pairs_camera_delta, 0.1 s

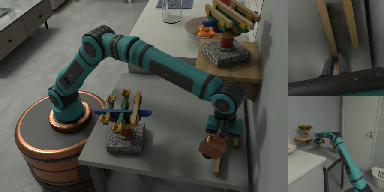R 276 177 989, 6 77 64, 95 16 -29, 13. Base. Camera 805, -7 -77 -64

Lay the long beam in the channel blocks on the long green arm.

position x=-2 y=-18 z=-15 grip=-13
